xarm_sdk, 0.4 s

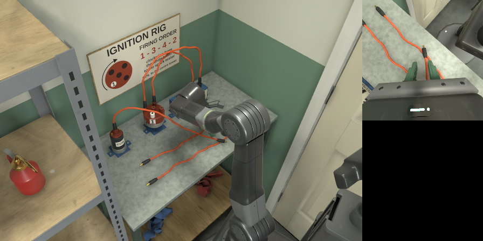R 376 -263 68, -35 -22 -91, -54 84 0, 28. Camera 3 534 1099, 37 -56 -74, -83 -56 1
arm.set_servo_cartesian([376.3, -262.8, 67.6, 180.0, -24.1, -147.6])
arm.set_gripper_position(219)

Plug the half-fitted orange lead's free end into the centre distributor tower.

arm.set_servo_cartesian([343.1, -274.9, 45.7, 179.9, -22.3, -142.5])
arm.set_gripper_position(220)
